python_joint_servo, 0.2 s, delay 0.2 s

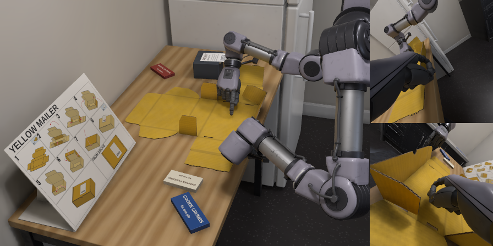R joints 31 -12 71 30 -108 -91, 510 -61 870, -2 5 -100, -29 96 6, 0, tips 33 78 95, 26 110 121, 5 40 64, -11 37 59, -27 36 55. L joints -26 34 130 71 -65 -56, 293 210 881, 9 -24 -97, -33 91 -26, 0, tips 32 -78 95, 26 -110 122, 5 -41 64, -11 -37 59, -27 -36 55. Torso joints 592. Base. Camera -237 1206 1809, 50 -65 -57, -82 -57 -7
right.servo_j([0.542, -0.217, 1.237, 0.532, -1.878, -1.595])
right.gripper.move(0.000)
right.move_thumb(0.033, 0.078, 0.095)
right.move_index(0.026, 0.110, 0.121)
right.move_middle(0.005, 0.040, 0.064)
right.move_ring(-0.011, 0.037, 0.059)
right.move_little(-0.027, 0.036, 0.055)
left.servo_j([-0.462, 0.590, 2.275, 1.245, -1.132, -0.970])
left.gripper.move(0.000)
left.move_thumb(0.032, -0.078, 0.095)
left.move_index(0.026, -0.110, 0.122)
left.move_middle(0.005, -0.041, 0.064)
left.move_ring(-0.011, -0.037, 0.059)
left.move_little(-0.027, -0.036, 0.055)
torso.move(0.592)
base.move(0.000, 0.000, 0.000)

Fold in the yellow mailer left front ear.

right.servo_j([0.542, -0.213, 1.159, 0.524, -1.812, -1.640])
right.move_thumb(0.034, 0.079, 0.094)
right.move_index(0.027, 0.110, 0.121)
right.move_middle(0.005, 0.041, 0.064)
right.move_ring(-0.011, 0.038, 0.059)
left.servo_j([-0.467, 0.602, 2.277, 1.251, -1.123, -0.969])
left.move_thumb(0.033, -0.078, 0.095)
